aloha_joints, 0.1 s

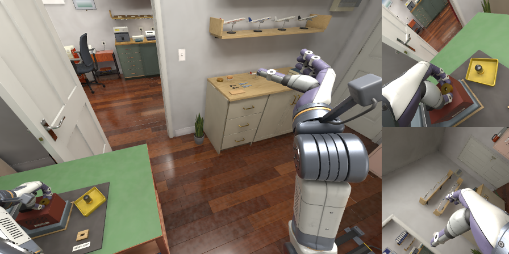R joints 37 1 -24 135 -19 -69 105, 539 -68 665, 73 66 17, 63 -75 20, 96, tips 15 -12 123, 21 106 124, 4 106 125, -13 107 122, -28 104 102. L joints -2 17 77 99 33 -88 -43, 239 664 159, 0 1 -100, -90 -44 0, 20, tips 15 -28 124, 24 -62 125, 6 -65 125, -10 -43 56, -22 -42 51. Torso joints 896. Base. Camera 131 26 778, 74 23 -63, 30 -96 0
[-0.043, 0.295, 1.337, 1.733, 0.578, -1.539, -0.742, 0.21, 0.015, -0.028, 0.124, 0.024, -0.062, 0.125, 0.006, -0.065, 0.125, -0.010, -0.043, 0.056, -0.022, -0.042, 0.051, 0.646, 0.017, -0.425, 2.360, -0.328, -1.208, 1.833, 1.00, 0.015, -0.012, 0.123, 0.021, 0.106, 0.124, 0.004, 0.106, 0.125, -0.013, 0.107, 0.122, -0.028, 0.104, 0.102, 0.896, 0.000, 0.000, 0.000]

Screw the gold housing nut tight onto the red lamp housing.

[-0.126, 0.454, 1.302, 1.525, 0.875, -1.691, -1.137, 0.06, 0.016, -0.046, 0.118, 0.022, -0.053, 0.122, 0.006, -0.054, 0.121, -0.011, -0.042, 0.057, -0.021, -0.041, 0.051, 0.647, 0.017, -0.424, 2.359, -0.328, -1.209, 1.833, 1.00, 0.015, -0.012, 0.123, 0.021, 0.106, 0.124, 0.004, 0.106, 0.125, -0.013, 0.107, 0.122, -0.028, 0.104, 0.102, 0.896, 0.000, 0.000, 0.000]
